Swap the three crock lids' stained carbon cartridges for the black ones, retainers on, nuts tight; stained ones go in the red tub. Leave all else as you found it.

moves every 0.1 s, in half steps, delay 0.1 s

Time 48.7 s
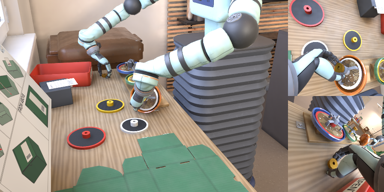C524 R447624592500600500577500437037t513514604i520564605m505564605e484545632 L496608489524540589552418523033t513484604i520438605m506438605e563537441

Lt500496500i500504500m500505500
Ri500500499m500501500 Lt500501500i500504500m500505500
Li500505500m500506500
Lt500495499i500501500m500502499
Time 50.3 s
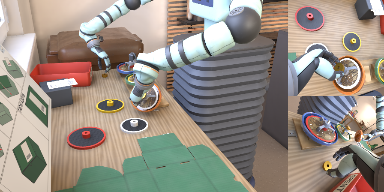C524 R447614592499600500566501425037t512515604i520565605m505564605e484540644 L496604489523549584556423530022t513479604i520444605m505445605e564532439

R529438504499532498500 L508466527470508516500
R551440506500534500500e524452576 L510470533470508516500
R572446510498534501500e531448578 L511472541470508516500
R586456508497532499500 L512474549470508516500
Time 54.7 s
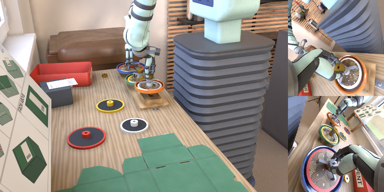C524 R481608596500600500480500402018t512524604i521554605m505554605e504528679 L503597521500600500468500405022t513479604i520444605m505445605e517489477

hold
L503496501
L503500501500502500500
L503504501
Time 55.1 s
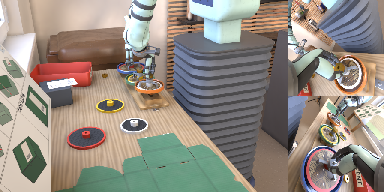C524 R481608596500600500480500402018t512524604i521554605m505554605e504528679 L503597521500600500468500405022t513479604i520444605m505445605e517489477

L503506501
L503504501
L502502499
L502500499
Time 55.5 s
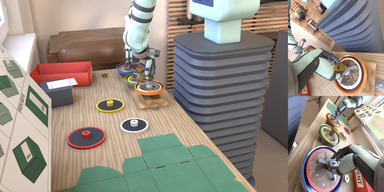C524 R481608596500600500480500402018t512524604i521554605m505554605e504528679 L503599521500600500467500405022t513479604i520444605m505445605e516491477

L504500499
hold
Rt503519494i497489497m500491496 L502498499
L502500499
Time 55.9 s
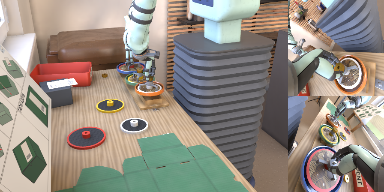C524 R481608596500600500480500402018t512524604i521554605m505554605e504528679 L503600521500600500467500405022t513479604i520444605m505445605e516491477

L502500499
L502500499
L502500499
L504502499
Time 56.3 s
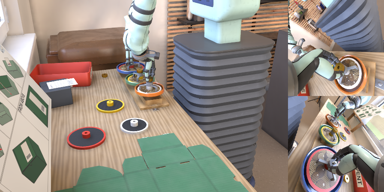C524 R481608596500600500480500402018t513523605i520555606m505554605e504528679 L503601521500600500467500405022t513479604i520444605m505445605e516492477

L504504499
L502504499
L502502499
L502500499
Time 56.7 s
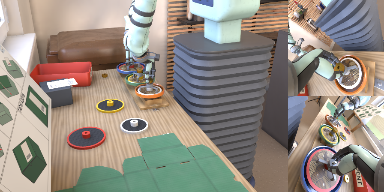C524 R481608596500600500480500402018t513523605i520555606m505554605e504528679 L503602521500600500467500405022t513479604i520444605m505445605e516494477

L502500499
hold
Rt501520493i498488496 L504498499
L504500499
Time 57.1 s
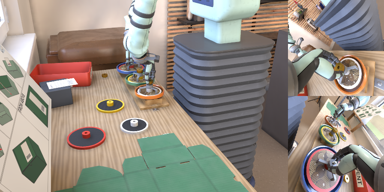C524 R481608596500600500480500402018t513523605i520555606m505554605e504528679 L502603521500600500467500405022t513479604i520444605m505445605e516495477

L502498499
Rt502521493 L502496499
Ri499487496m500491496
hold
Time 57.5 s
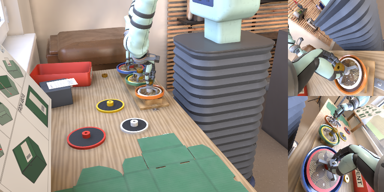C524 R481608596500600500480500402018t513523604i519555606m505554605e504528679 L503604521500600500467500405022t513479604i520444605m505445605e516495477

hold
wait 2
R502494499 L504496499500496500500
R502482499t501518494i498490496m499492497 L503496497500478500500t503476492
R504466499t501517495i498490497m499493497 L502496499501456502500
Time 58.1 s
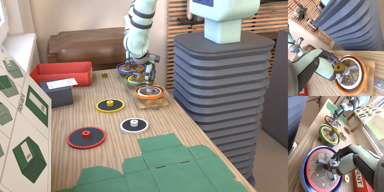C524 R481607596500600500480500402018t513523604i521554606m506554605e504528679 L503603521500600500469500405022t513479604i520444605m505445605e516495477

R504452499500502500500 L502496499501432502500t503478493m500512495
R504444499500504500500m500493497 L502496499501412502500i497512496m500511495
R503442497500504500500t501516495 L504496500500404500500t502478493
R498448494500504500500i498491497 L504498500500404500500i498511496m499510495
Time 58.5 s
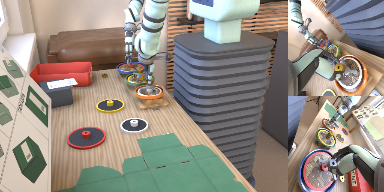C524 R481598596500600500478500402018t513523605i521554606m505554605e504522681 L502603522500600500518500402022t513479604i520444605m506445605e523499463

R486460486 L504498499501406502500e585608425
R472474472500502500500 L503496497501404502500
R454492457500504500500 L501496497501402502500
R439508446500504500500 L500498500501404502500e523592511
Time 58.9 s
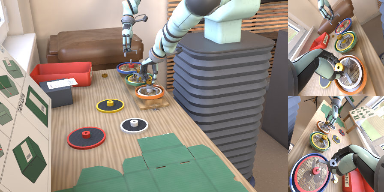C524 R477590592500600500476500403018t513523604i520554605m505554605e502518680 L503603521501600499579499439022t512479604i520444605m506445605e540520448

R435522441500504500500 L501498502501404502500
R435532439t501519494i498489497m500492497 L501498502501406504500e498588541
R438544442499504503500t502521493i498488496m500491496 L501496502501422504500
R444556448t502522492 L501496504499444503500
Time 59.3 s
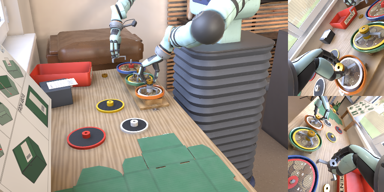C524 R465593581501600500474500404018t513523604i520554605m505554605e492527667 L503603521501600500600499499022t513479604i520444605m506445605e543539452

R460562462501504502500 L501494504498470501500
R474564476501504502500 L503492503
R489562489499504503500 L503490501
R499554498499504503500 L503490501
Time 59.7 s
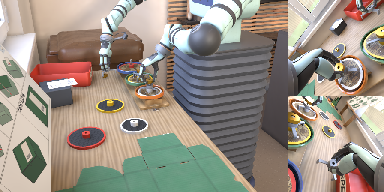C524 R453608571501600500471500404018t513523604i521554605m505554605e488537654 L503603521500600500594500534022t513479604i520444605m506445605e543547457

R503540501
R503526501501502502500t501516495i498491497m500493497 L501496502
R503514501t500506499i499497499m500498499
R502504499t500499500i500501500m500501500
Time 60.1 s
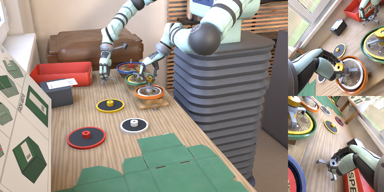C524 R453618570500600500469500405018t513523604i521554605m505554605e489543652 L503602521500600500594500534022t513479604i520444605m506445605e543547457

Rt500499500i500501500m500501500
Rt500499500i500502500m500502500
Rt500498500i500502500m500502500
Rt500496500i500505500m500505500
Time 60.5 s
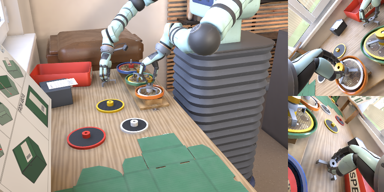C524 R453619570500600500469500405023t512521605i521557606m505556605e489544651 L503602521500600500594500534022t513479604i520444605m506445605e543547457

hold
Rt500498500i499503500
L503498501t501478493i498511497m500509496
L501496504
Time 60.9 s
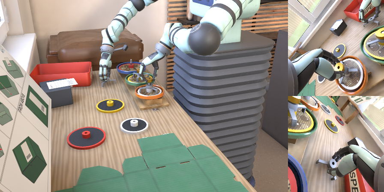C524 R453619570500600500469500405030t512518605i520561606m506560605e489544651 L503602521500600500594500534022t513480604i520444605m506445605e543547457

L501496502
hold
hold
R503480501500496500500t501498500i500502500m500502500 L503486501501504502500
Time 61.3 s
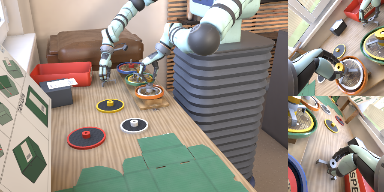C524 R453619570500600500469500405030t512518605i520561606m506561605e489544651 L502602521500600500594500534022t512479604i519444605m506445605e543547458

R503460501500490500500m500503500 L502474499501508502500e492478490
R504446500500480500500 L503470497500518500500e493464481
R508436504500470500500 L502470493500528500500e501456474
R523426517500468500500t500499500 L499478481500532500500
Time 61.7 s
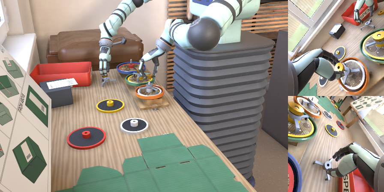C524 R453610571499600500480500402034t513516605i520563606m506563605e488539653 L503597521500600500597500524022t512479604i519444605m506445605e542543455

R542424533500468500500 L498490467500532500500
R559430549499466498500 L494500451500530500500
R568440558501466497500 L493510441500530500500
R572454563501466497500 L490520433500532500500
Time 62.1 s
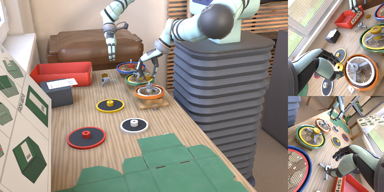C524 R461596577499600499502499400035t513516605i520563606m506564605e489529663 L501596514500600500600500503022t512479604i519444605m506445605e548532446

R572464563499466498500 L489526431500532500500
R563476555501468497500 L491528435500532500500
R554488546501470497500 L494528445502532499500e519466487
R538500533501478497500 L495526457502532499500
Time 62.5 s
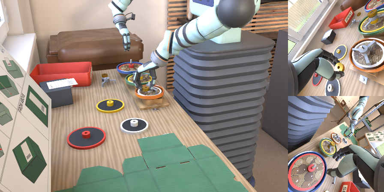C524 R475588590499600500527500404035t513515605i520563606m506564605e497521674 L499602499500600499598500478022t512479604i519444605m506445605e558523439

R522506519500488500500 L495522470500530500500
R512506508 L497516482500520500500
L500510489500510500500
hold
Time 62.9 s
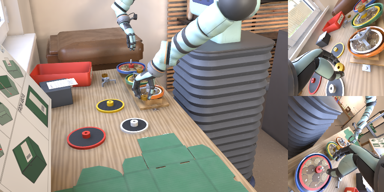C524 R481589595499600499537500407035t513515605i520563606m506564605e500520677 L498607492500600500591500458022t512479604i519444605m506445605e558518438

L503500501
hold
hold
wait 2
R501498502
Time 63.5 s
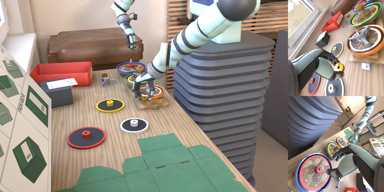C524 R481589595499600500537500407035t513515605i520563606m506564605e500520677 L498608491500600500590500457022t512479604i519444605m506445605e558519438

hold
hold
R503498501
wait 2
R502502499 L503502501e504512499
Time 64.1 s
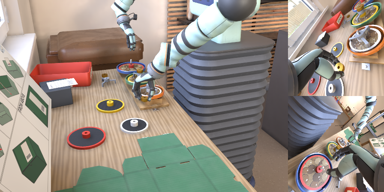C524 R481590596499600500537500407035t513515605i520563606m506564605e500520677 L498608491500600500590500457022t512479604i519444605m506445605e558519438

R502518499501500497500e500536500 L503518501e517542494
R502534499e503562503 L502534499e524570491
R502542499e504566505 L502542499e527580492
R500538500e504558505 L502538499e525578493
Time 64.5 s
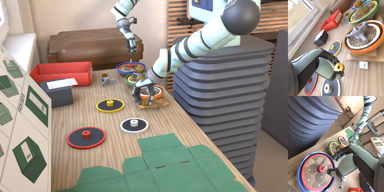C524 R481596595501600500537500407035t513515605i520563606m506564605e500527678 L498615491500600500590500457022t512479604i519444605m506445605e561527437

R501526502e502548506 L500526500e523566493
R503510501499500503500e503530503 Le522546496
Re503510501 L503496501
hold
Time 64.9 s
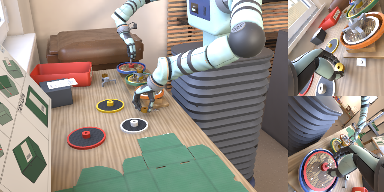C524 R481601596500600500537500407035t513515605i520563606m506564605e501538679 L498620491500600500590500457022t512479604i519444605m506445605e566542436

hold
Lt503478493i500511497m499509497
hold
R500508500 L500504500
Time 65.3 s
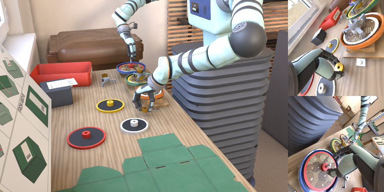C524 R481601596500600500537500407035t513515605i520563606m506564605e501538679 L498619491500600500590500457022t512479604i520444605m506445605e567542436

R503522501502500499500 L502512499
R503536501 L502514499
R500542500t500502500i500497500m500498500 L502512499t502482495i498509497m499509497
R500536500t500505500i500494500m500495500 L503508501t501492498i499504499m500504499
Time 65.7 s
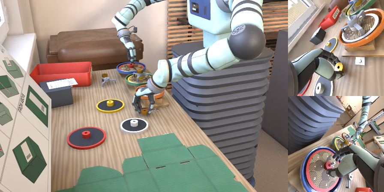C524 R481607596500600501537500407035t513515605i520563606m506564605e501541678 L498622491500600500590500457022t513479604i521444605m506445605e566544436

R503524501t500505500i500494500 L501504502t500501500i500499500m500499500
R503512501t500505500i500493500m500495500 Lt500501500i500499500
Rt500505500i500493500m500495500 Lt500501500i500498500m500498500
Rt500504500i500497500m500495500 Lt500502500i500498500m500498500
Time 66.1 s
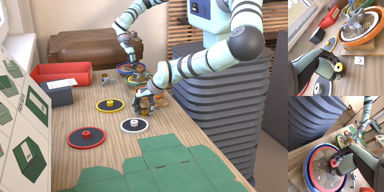C524 R481612596500600500537500407024t513521605i520556606m506558605e502545677 L497623491500600500590500457026t513481604i521442605m506443605e566545437

Rt499500500i500499499m500495500 Lt500504500i500495500m500495500
Rt500501500i500497499m500499500 Lm500495500
Rt500508498i499492498m500497499 Lt500502500i499497500
Rt501517495i498488497m499494497
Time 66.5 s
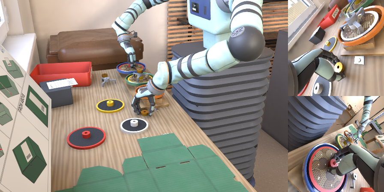C524 R481612596500600501537500407022t513521605i520555606m506555606e501545677 L497624491500600500590500457034t513484604i521438605m506439605e566545437

Rt502523492i498486496m499490496
L503496501t500501500i500499500m500498500
R500484500i498486496 L502484499500504500500t500504500i500496500m500496500
R500466500500504500500m500491496 L502470499500510500500
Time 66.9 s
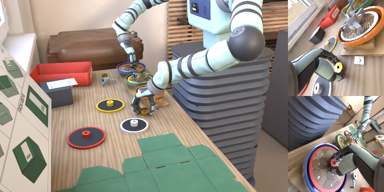C524 R481612596500600501537500407018t513524604i521554606m505554605e502545677 L498623491500600500590500456035t513485604i520437605m506437605e566545437

R503452501500512500500i497486495m500490496 L503454501500520500500
R503442501500518500500 L501440502500530500500t500501500
R500438500500522500500 L500430517500536500500
R500438500500522500500 L499424532500538500500
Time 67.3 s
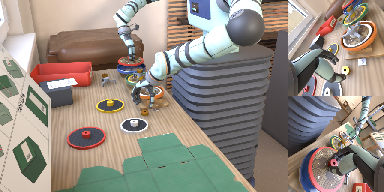C524 R481601596500600501527501404018t513524604i521553606m505554605e502538679 L497612492499600500581500441042t512488604i520434605m506434605e564534435

R487442499498522501500 L497428555501538497500
R467446493498522501500 L494436577501538497500
R442458487500520500500 L495450589500536500500
R419472483500520500500 L493460595500536500500
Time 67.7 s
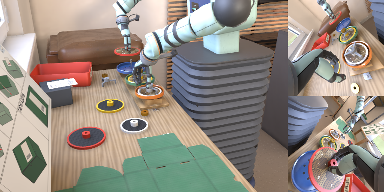C524 R475589594500600500511500401018t513523604i521553606m505554605e502530681 L496598505500600500560500420042t512488604i520434605m506434605e554522436

R405484480500522500500 L491470597500538500500
R400494478500522500500 L494478598502538499500
R402502477500522500500 L495484600502536499500
R402508479501522502500 L495490600501536502500
